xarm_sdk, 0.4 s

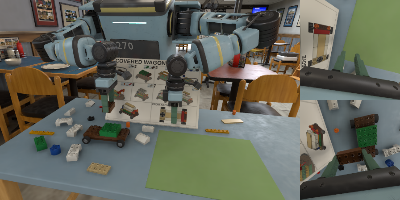R 419 24 113, -1 -1 -100, 98 22 -1, 63. L 361 277 76, 0 3 -100, 97 22 1, 26. Base. Camera 982 383 401, -88 -29 -37, -32 95 2
right.set_servo_cartesian([419.1, 23.7, 112.9, -179.5, 0.5, 102.4])
right.set_gripper_position(485)
left.set_servo_cartesian([360.7, 276.6, 76.0, 179.5, -1.8, 102.9])
left.set_gripper_position(201)
base.move(0.0, 0.0, 0.0)

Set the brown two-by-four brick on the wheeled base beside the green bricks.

right.set_servo_cartesian([459.0, 105.7, 87.1, -180.0, 0.4, 101.4])
right.set_gripper_position(399)
left.set_servo_cartesian([307.9, 380.5, 65.8, 179.6, -0.7, 103.7])
base.move(0.1, 0.0, 0.0)
